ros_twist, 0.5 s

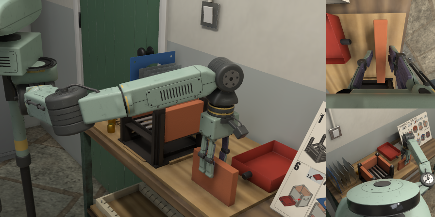R 746 -247 93, -1 0 -100, -82 -57 0, 42. Base. Camera 584 -1082 600, 3 92 -39, 100 -1 4

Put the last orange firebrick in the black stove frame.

twist: {linear: {x: -0.002, y: -0.001, z: -0.004}, angular: {x: 0.00, y: 0.00, z: 0.00}}
gripper: {position: 0.002}
cmd_vel: {linear: {x: 0.000, y: 0.000}, angular: {z: 0.000}}
